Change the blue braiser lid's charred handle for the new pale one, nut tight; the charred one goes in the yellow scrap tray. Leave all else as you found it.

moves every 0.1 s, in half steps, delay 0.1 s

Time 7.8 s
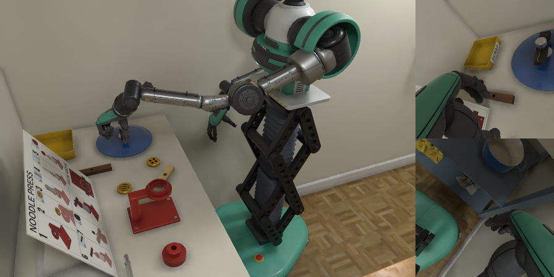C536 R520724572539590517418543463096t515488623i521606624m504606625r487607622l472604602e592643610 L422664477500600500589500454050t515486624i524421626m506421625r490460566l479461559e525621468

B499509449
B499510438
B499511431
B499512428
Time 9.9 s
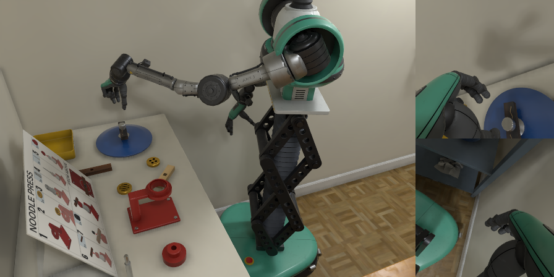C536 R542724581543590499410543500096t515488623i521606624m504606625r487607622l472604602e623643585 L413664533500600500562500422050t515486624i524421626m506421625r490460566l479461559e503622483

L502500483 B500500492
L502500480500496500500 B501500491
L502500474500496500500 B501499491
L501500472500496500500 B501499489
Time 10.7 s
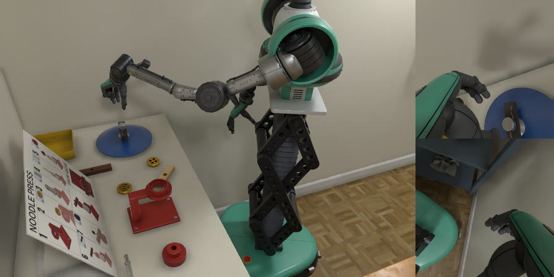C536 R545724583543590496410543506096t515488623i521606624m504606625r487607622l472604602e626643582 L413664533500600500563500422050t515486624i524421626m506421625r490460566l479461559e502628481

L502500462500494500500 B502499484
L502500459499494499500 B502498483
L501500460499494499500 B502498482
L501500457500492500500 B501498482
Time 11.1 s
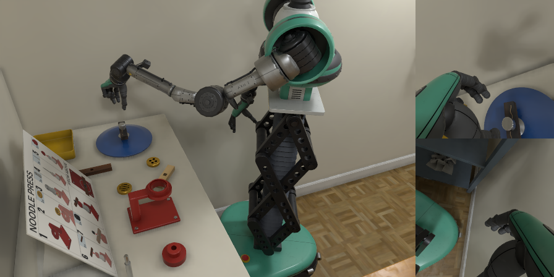C536 R546724585542590495410543510096t515488623i521606624m504606625r487607622l472604602e627643581 L413664533500600500562500422050t515486624i524421626m506421625r490460566l479461559e500630480

L504500455500492500500 B501499481
L505500450500492500500 B502499480
L503500452501492499500 B502498479
L500500449501492499500 B502498479
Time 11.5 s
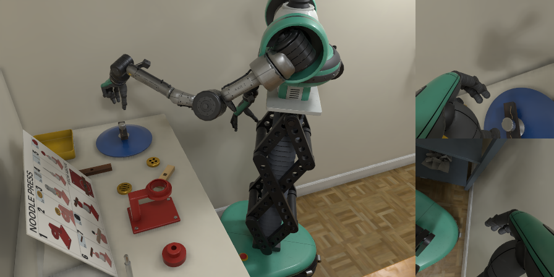C536 R549724587542590492411543515096t515488623i521606624m504606625r487607622l472604602e629643578 L413664534500600500562500422050t515486624i524421626m506421625r490460566l479461559e499634479

L502500450500492500500 B502498479
L505500447500490500500 B502498478
L503500446499490499500 B502498477
L504500445499492499500 B502498476
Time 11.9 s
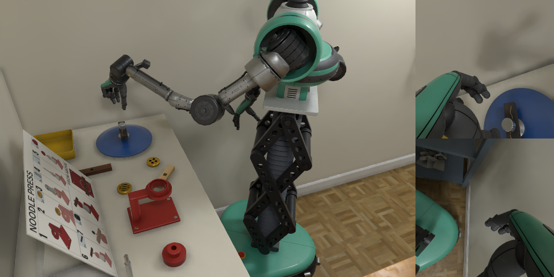C536 R552724589542590490412543520096t515488623i521606624m504606625r487607622l472604602e631643576 L413664534500600500562500422050t515486624i524421626m506421625r490460566l479461559e498637477

L503500443500492500500 B502498476
L503500440500490500500 B502498476
L504500442500490500500 B502498475
L503500440500490500500 B502498475
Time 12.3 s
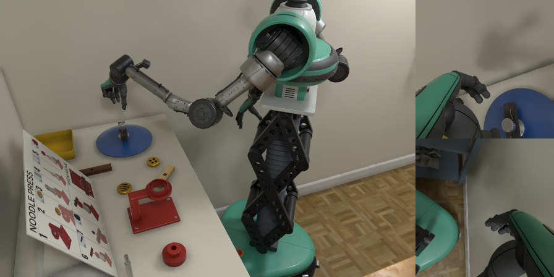C536 R555724591541590487414543526096t515488623i521606624m504606625r487607622l472604602e633643572 L413664534500600500562500422050t515486624i524421626m506421625r490460566l479461559e496639476

L503500440500490500500 B502498474
L504500439499490499500 B503498474
L504500439500490497500 B503498474
L501500439500490500500 B502498475
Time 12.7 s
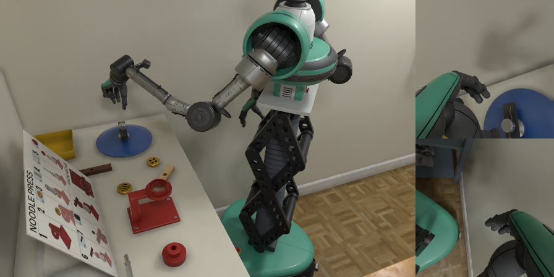C536 R559724593540590484416543533096t515488623i521606624m504606625r487607622l472604602e636643568 L413664534500600500562500421050t515486624i524421626m506421625r490460566l479461559e494642475

L501502439500490500500 B502498474
L506500437500490500500 B502498474
L506500437499490499500 B502498474
L503500438499490499500 B502497474
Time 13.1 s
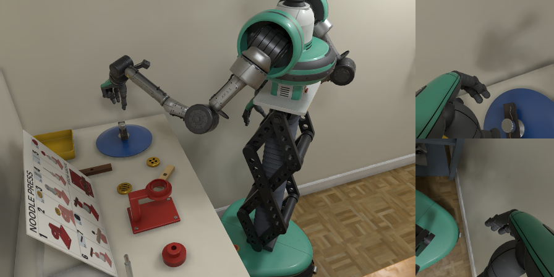C536 R563724595538590481419543539096t515488623i521606624m504606625r487607622l472604602e637643564 L413664534500600500562500421050t515486624i524421626m506421625r490460566l479461559e493643473

L501500439500490500500 B503497474
L503500440500488500500 B503498474
L504502442500488500500 B502498474
L504500439500490500500 B502498474
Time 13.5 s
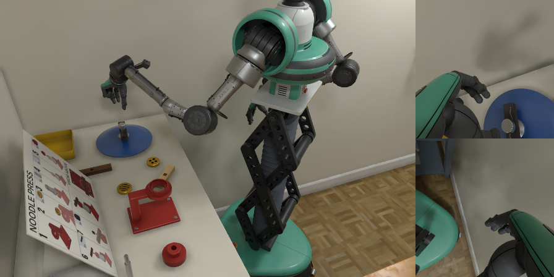C536 R567724597536590478422543546096t515488623i521606624m504606625r487607622l472604602e639643559 L412664535500600500562500422050t515486624i524421626m506421625r490460566l479461559e492644472

L504500439499492499500 B502498475
L503500440499490499500 B502498476
L503500443501490499500 B502498476
L502500445500490500500 B502498476
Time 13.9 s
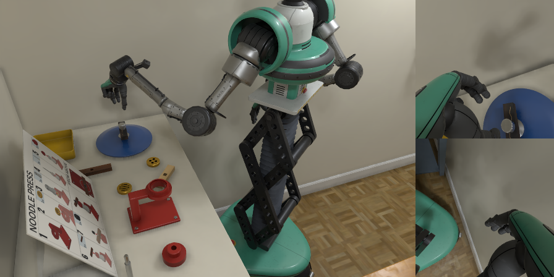C536 R572724598535590475426543552096t515488623i521606624m504606625r487607622l472604602e640643555 L413664534500600500562500421050t515486624i524421626m506421625r490460566l479461559e491644471

L502500445499492499500 B502498476
L503500446499492499500 B502498477
L505500447500492500500 B502498478
L503500449500490500500 B502498479
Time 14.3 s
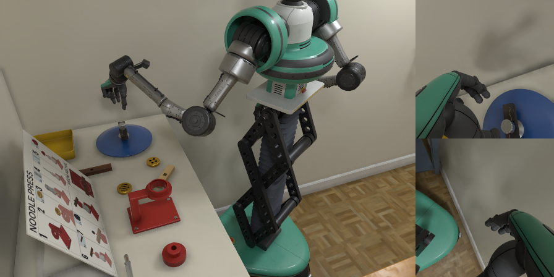C536 R575724599533590473429543556096t515488623i521606624m504606625r487607622l472604602e641643553 L413664535500600500561500421050t515486624i524421626m506421625r490460566l479461559e491644471

L502500450500492500500 B502498479
L502500450499492499500 B502499479
L502500453499492499500 B502499480
L502500456500492500500 B502499481
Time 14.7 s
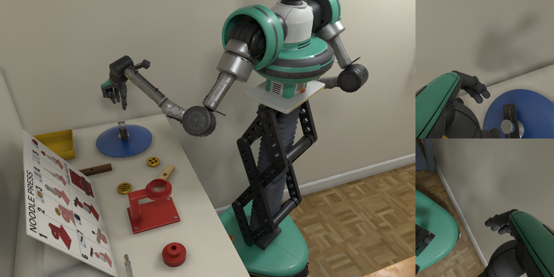C536 R579724599531590471433543561096t515488623i521606624m504606625r487607622l472604602e642643548 L413664535500600500561500421050t515486624i524421626m506421625r490460566l479461559e491645472

L501502457500492500500 B502498482
L501500460500494500500 B501498483
L502500462500494500500 B501498484
L504500463499494499500 B501499485
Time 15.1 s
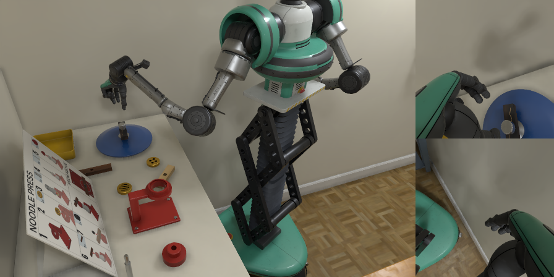C536 R582724600530590469436543564096t515488623i521606624m504606625r487607622l472604602e642643546 L412664535500600500561500421050t515486624i524421626m506421625r490460566l479461559e491645473

L503500464499494499500 B502499485
L500500467500494500500 B501499486
L500500470 B501499487
L502498474500496500500 B501499489
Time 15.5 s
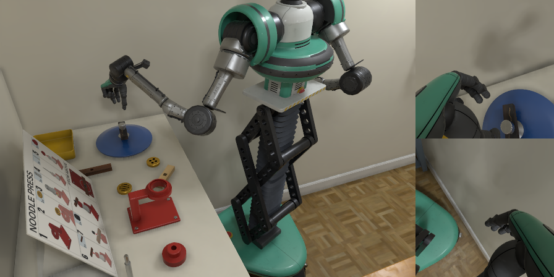C536 R584724600528590468439543567096t515488623i521606624m504606625r487607622l472604602e642643543 L412664535500600500561500421050t515486624i524421626m506421625r490460566l479461559e492646474

L503498476499496499500 B501499490
L502500477499496499500 B501499490
L501500482500496500500 B501500491
L499500483 B501500492
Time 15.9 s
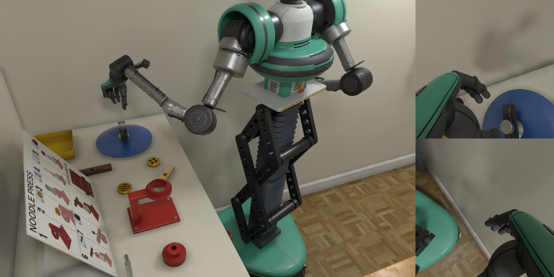C536 R586724600527590467441543568096t515488623i521606624m504606625r487607622l472604602e642643542 L413664536501600500561499421050t515486624i524421626m506421625r490460566l479461559e492646475

L498500485500498500500 B500499494
L499500486 B500499495
L502498491499498501500 B500500496
L503498494 B501500497
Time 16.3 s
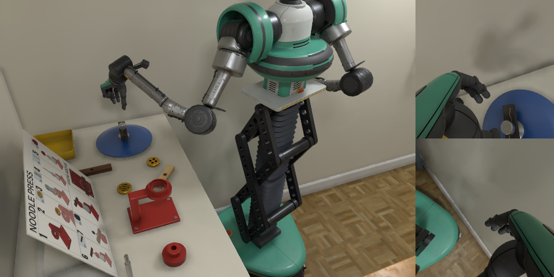C536 R587724600527590467442543570096t515488623i521606624m504606625r487607622l472604602e642643541 L412664536501600500561500421050t515486624i524421626m506421625r490460566l479461559e492646476

B500500498
L500502497
hold
hold
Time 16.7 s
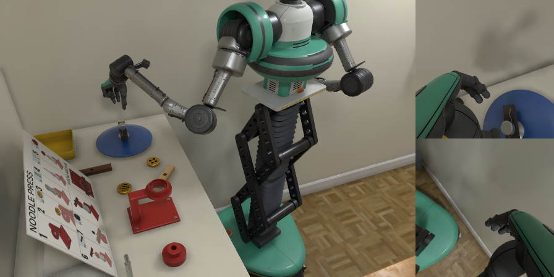C536 R587724600527590466443543570096t515488623i521606624m504606625r487607622l472604602e642643540 L412664536500600499561500421050t515486624i524421626m506421625r490460566l479461559e493646476

hold
L499500501
hold
hold
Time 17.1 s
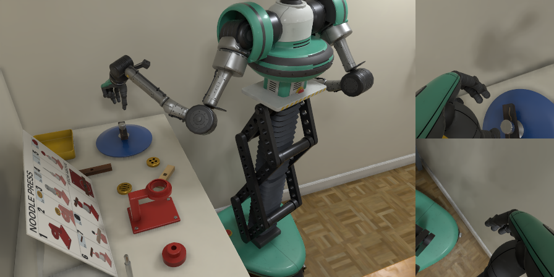C536 R587724600527590466443543570096t515488623i521606624m504606625r487607622l472604602e642643540 L413664536500600500561500421050t515486624i524421626m506421625r490460566l479461559e493646476

hold
Lt500498500i500502500m500502500
L501502499500508500500t500493500i500504500m500503500r500499499
L500506497500520500500t500498500i500502500m500502500r500499500
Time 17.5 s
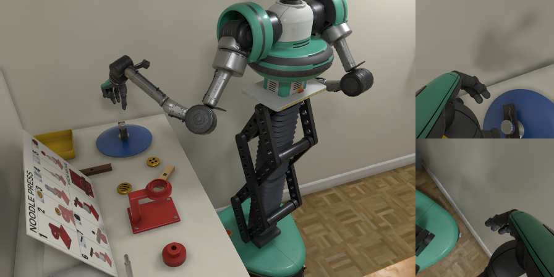C536 R587724600527590466443543570096t515488623i521606624m504606625r487607622l472604602e642643540 L412664536500600500560500420048t515485624i524422626m506422625r490460566l479461559e492646476

L498510496500528500500
L497512494500534500500
L498514496500538500500
L498512496501538501500
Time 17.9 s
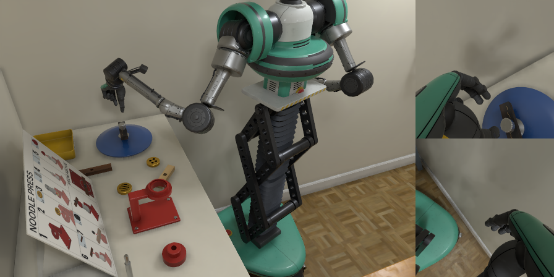C536 R587724600527590466443543570096t515488623i521606624m504606625r487607622l472604602e642643540 L412666535500600499542499409045t515483624i524423626m506423625r490459566l479461559e490644475

L498512496503536500500
L498512496501536499500
L498512496500536500500
L498514496500538500500
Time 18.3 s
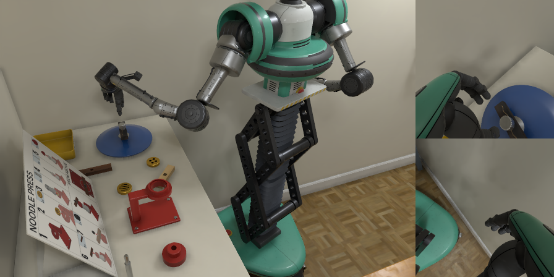C536 R587724600527590466443543570096t515488623i521606624m504606625r487607622l472604602e642643540 L412669534500600500516500401045t515483624i524423626m506423625r490459566l479461559e486642475

L498514496500538500500
L498512496500536500500
L500512494500536500500
L500512494500536500500
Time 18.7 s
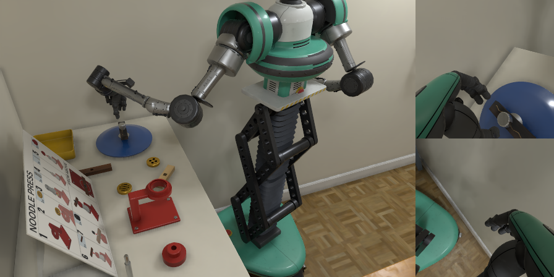C536 R587724600527590466443543570096t515488623i521606624m504606625r487607622l472604602e642643540 L411672533500600500489500401045t515483624i524423626m506423625r490459566l479461559e481638476

L498512496500538500500
L498512496501538499500
L498512496501536499500
L500514497500536500500
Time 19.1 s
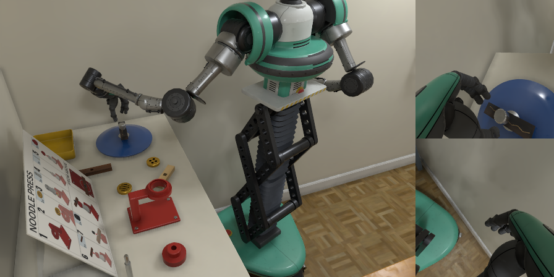C536 R587724600527590466443543570096t515488623i521606624m504606625r487607622l472604602e642643540 L411675532500600500462500407045t515483624i524423626m506423625r490459566l479461559e475635479

L500514500500536500500
L500516500500536500500
L500514500501538501500
L500514500501538501500
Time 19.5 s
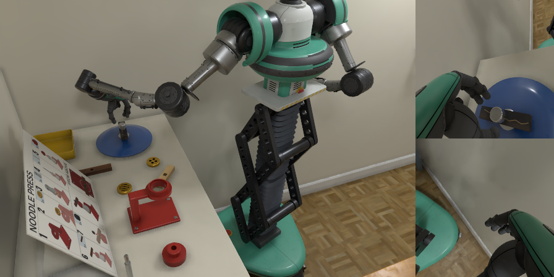C536 R587724600527590466443543570096t515488623i521606624m504606625r487607622l472604602e642643540 L411678531500600500439500421045t515483624i524423626m506423625r490459566l479461559e470632483

L499514501500536500500
L499516501500536500500
L501516501500538500500
L501516501499538501500
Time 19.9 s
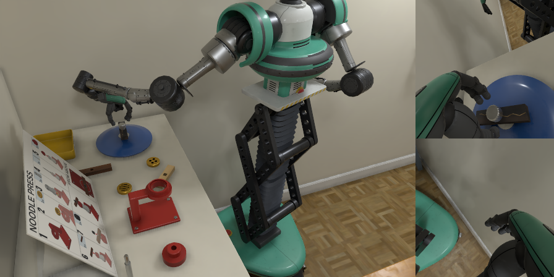C536 R587724600527590466443543570096t515488623i521606624m504606625r487607622l472604602e642643540 L411682531500600501420500440045t515483624i524423626m506423625r490459566l479461559e465629489

L501514501499536501500
L500514500500536500500
L500514500500534500500
L500512500500530500500
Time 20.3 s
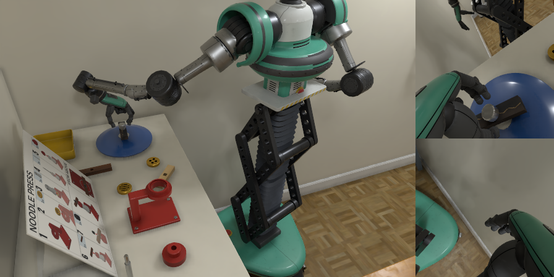C536 R587724600527590466443543570096t515488623i521606624m504606625r487607622l472604602e642643540 L411685531500600500406500466045t515483624i524423626m506423625r490459566l479461559e461627496

L500508500500522500500
L500506500500516500500
L501504501500510500500
hold
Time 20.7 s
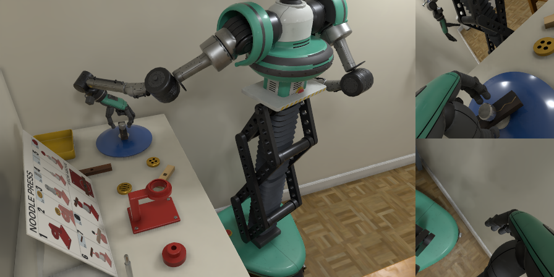C536 R587724600527590466443543570096t515488623i521606624m504606625r487607622l472604602e642643540 L411687531500600500402500478045t515483624i524423626m506423625r490459566l479461559e460627499

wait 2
Lt500496500i500506500m500505500
L499498501499498501500t500490500i500511500m500511500
L500498503t500489500i500513500m500512500
L500500503500496500500t500489500i500511500m500512500
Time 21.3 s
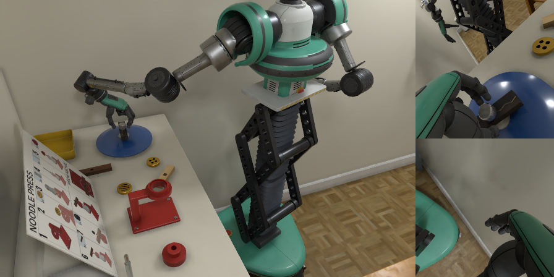C536 R587724600527590466443543570096t515488623i521606624m504606625r487607622l472604602e642643540 L411687532500600500402500478037t515480624i524428626m506428625r490459566l479461559e460627499

L500500503500490500500t500496500i500502499m500501499
L499500501500478500500t501498499i499503498m500502498r500500499
L499500501500454500500t501488496i498508497m500506496r500500497l500500498
L500502500500422500500t502478492i498513496m500512495
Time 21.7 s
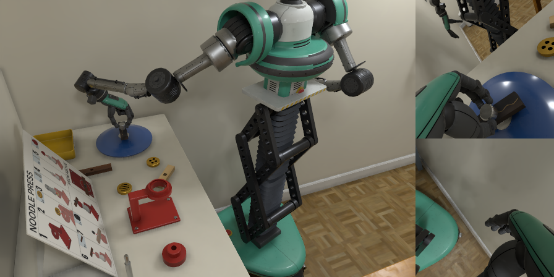C536 R588724600527590466443543570096t515488623i521606624m504606625r487607622l472604602e642643540 L411687532500600499406500467023t515472624i524434625m506434625r490459566l479461559e462628496

L501502499500400500500t502478492i498514496r500500497l501500497
L501500499500392500500t503476492i498516496m500511497r500500497
L503500500500390500500l501499498
L503500500500390500500t505476491r500500497l500500498
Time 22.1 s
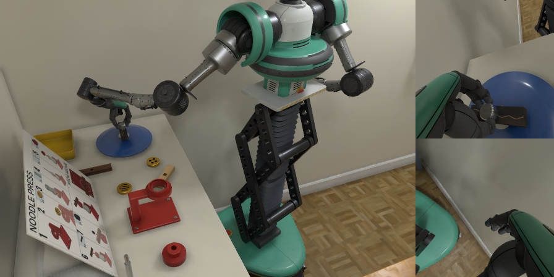C536 R587724600527590466443543570096t515488623i521606624m504606625r487607622l472604602e642643540 L411687532500600499442499419019t514470623i525436625m506436624r490459562l479461556e470633485

L501502499500390500500i497513496r500500497l500500498
L500502500499390499500
L501502501499390499500t506475491r500499497l500499498
L503502503497390500500
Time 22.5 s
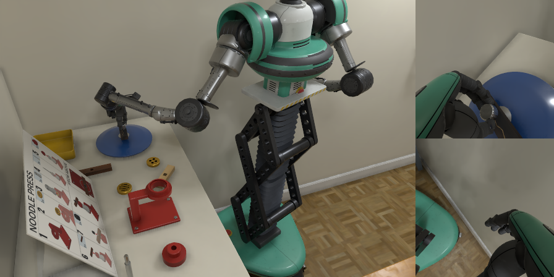C536 R587724600527590466443543570096t515488623i521606624m504606625r487607622l472604602e642643540 L412687532501600500527499404019t513471624i525437626m506437625r490460559l479460554e492643473

L503502503497390500500
L502502504497392500500t506475491i496513495r499499498l500499498
L502502507497392500500
L500502508497390500500
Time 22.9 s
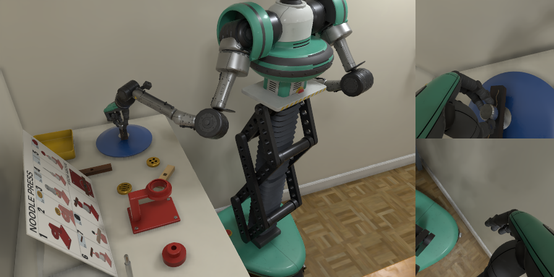C536 R587724600527590466443543570096t515488623i521606624m504606625r487607622l472604602e642643540 L412686532501600500582499443019t513471624i525437626m506437625r490459557l478459552e502649475

L500502508499390499500
L500502508499392499500
L498502509499392499500
L496500510497390497500t507475490r500499500
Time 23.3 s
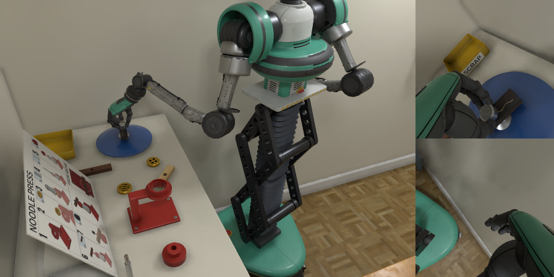C536 R588724599527590467443543570096t515488623i521606624m504606625r487607622l472604602e642643540 L412686532500600501598500518019t514471624i523437625m506437625r490458556l478459551e507659493

L496500510497390497500
L498500511496414499500
L498500511499458499500
L496500510499488499500
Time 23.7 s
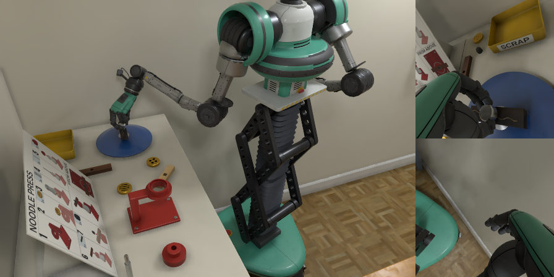C536 R588724600527590467443543570096t515488623i521606624m504606625r487607622l472604602e642643540 L412687532499600501561500580019t513471623i523437625m506437625r490457556l478459551e502660515

hold
hold
L496500510501504499500t504487496i499507498m500506498
L496500510500506497500t499500500i500501500m500501500
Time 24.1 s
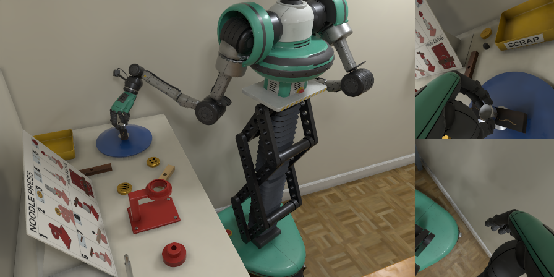C536 R588724599527590467443543570096t515488623i521606624m504606625r487607622l472604602e642643540 L412687532499600500556501583019t513471623i523437625m506436625r490457556l478459551e501659516

L496500510500514497500t500501500i500499500m500499500
L498500509500526497500t500501500i500498500m500498500
L499500507501552499500t501502500i500498500m500498500
L500500506501582499500t501502500i500497500
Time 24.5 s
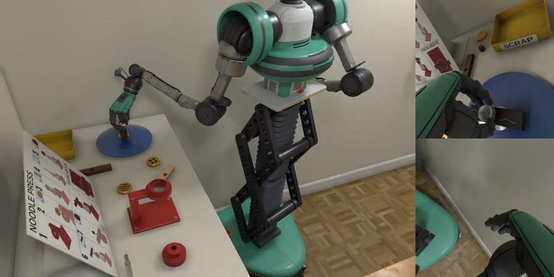C536 R587724600527590466443543570096t515488623i521606624m504606625r487607622l472604602e642643540 L411687532500600500563500578023t512473623i523435625m506434626r490457556l478459551e502660514

L504500501500602500500t501506500i500494500m500495499r500500503l500500502
L504500498501608501500t501505501m500495499r500501504l500501503
L503500500503610500500i500496500r500502507l501502506
L500500500503610500500t501501501l500501503
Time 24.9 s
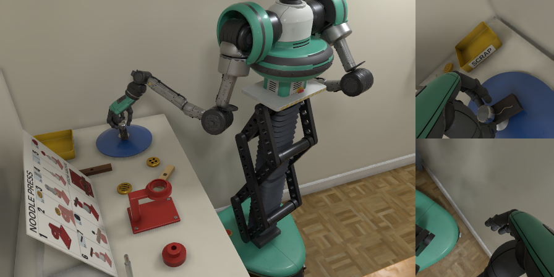C536 R587724600527590466443543570096t515488623i521606624m504606625r487607622l472604602e642643540 L412687533501600499598500522033t514477624i523430625m506429625r490458558l478459552e507660497

L500500500501610501500m500500501r500500504
L500500497501610501500r500500502l500500502
L500500497503610500500r500500502
L499500499503610500500
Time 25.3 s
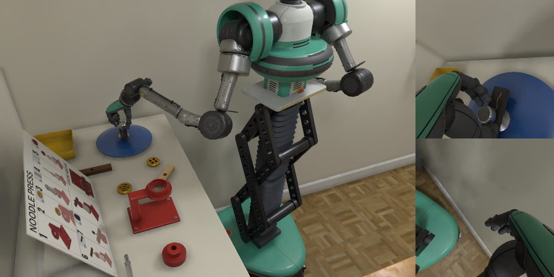C536 R587724600527590466443543570096t515488623i521606624m504606625r487607622l472604602e642643540 L412687533500600498584499446035t514478625i523428625m506427625r490459564l478460556e503651477

L499500499503610500500r500500502l501500502
L497500500501610499500
L497498500501612499500
L497498500503612500500
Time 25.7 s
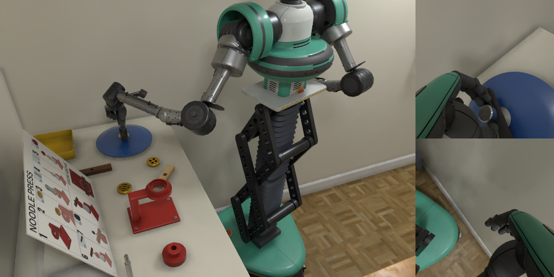C536 R587724600527590466443543570096t515488623i521606624m504606625r487607622l472604602e642643540 L412687533499600499511499401035t514478625i523428625m506428626r490459566l479460559e483637473

L497498500503610500500r500501500
L499498501501610499500
L499496501500610500500
L497496500500610500500
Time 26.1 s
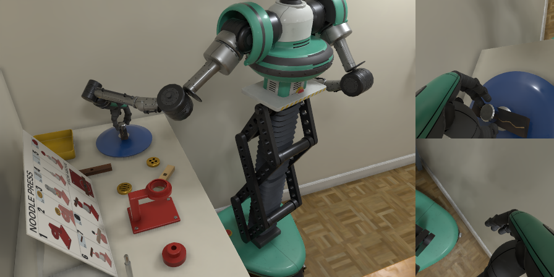C536 R587724600527590467443543570096t515488623i521606624m504606625r487607622l472604602e642643540 L412687533499600500436500423035t514478625i523428625m506428626r490460566l479460559e466629486

L496498502500608500500
L497496503500582500500
L500496503500540500500
hold
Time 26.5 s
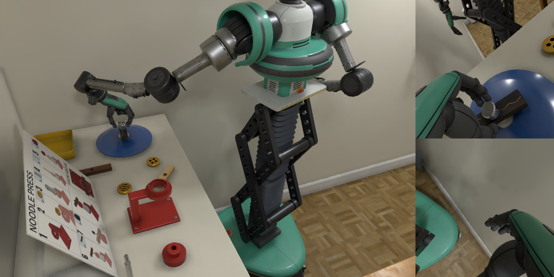C536 R587724600527590466443543570096t515488623i521606624m504606625r487607622l472604602e642643540 L411687533499600501403500478035t514478625i523428625m506428626r490460566l479460559e460625499

hold
Lt501499500i500501500m500501500
L499500499497500500500t501493500i500506500m500507500
L500500497497498500500t500489500i500511500m500512500
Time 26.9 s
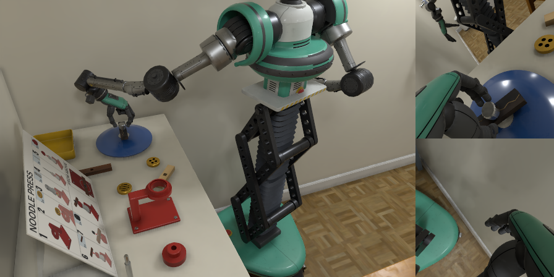C536 R587724599527590466443543570096t515488623i521606624m504606625r487607622l472604602e642643540 L411687533499600501402500479034t515478625i523429625m506428626r490460566l479460559e460625499

L501500496t501492498i500504499m500504498r500500499
L501500493499498499500t501486496i499507498m500504497r500500497l500500498
L500500494499488499500t503478491i498511496m500507495
L501500496500474500500t503481493i499509497m500507497r500500497l501500497
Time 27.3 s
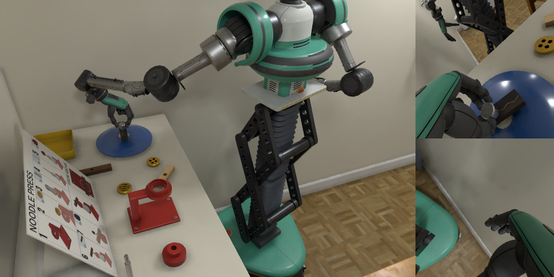C536 R587724600527590466443543570096t515488623i521606624m504606625r487607622l472604602e642643540 L411687533500600500402500478021t514470624i524433625m506435624r490460565l479460559e460625499

L503500494500446500500t504480493i499511497m500508497r500500497
L504500496499416499500t505480492i498512496r500500497l501499498
L505500494499396499500t506476492i498515496m500511497r500500497l500500498
L505500494500390500500t506476491r500500497l500500498
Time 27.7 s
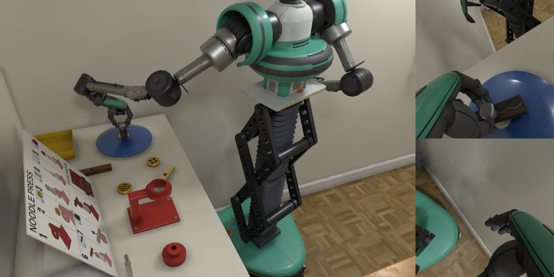C536 R587724600527590466443543570096t515488623i521606624m504606625r487607622l472604602e642643540 L411687532500600499417500444019t513469623i524434625m506436624r490460562l479460556e463627491

L507500495500390500500
L507500495499388499500t507475491r500499497l500499498
L507500495499388499500
L507500495499388499500
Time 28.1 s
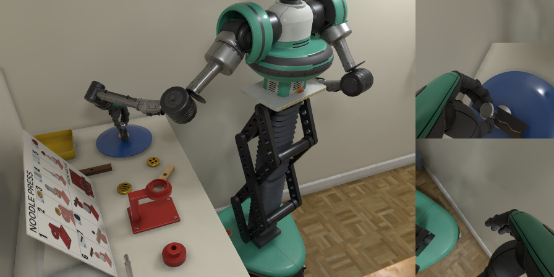C536 R587724600527590466443543570096t515488623i521606624m504606625r487607622l472604602e642643540 L411687532500600499480499402018t512469623i524435625m506436624r490460559l479460553e477633473

L507502498499390499500t508475491r500499499l500499498
L506502500500390500500
L507502501500390500500
L506500503500390500500m499511495r499499499
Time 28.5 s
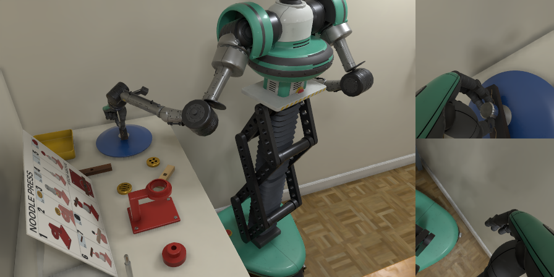C536 R587724600527590466443543570096t515488623i521606624m504606625r487607622l472604602e642643540 L412687532501600500564499423018t514468623i525434625m506436625r490459557l478458551e497641466

L504500504499390499500
L503500506499390499500
L502500507499388499500
L499500507497388500500t506475490i497515495m501508497r500499500
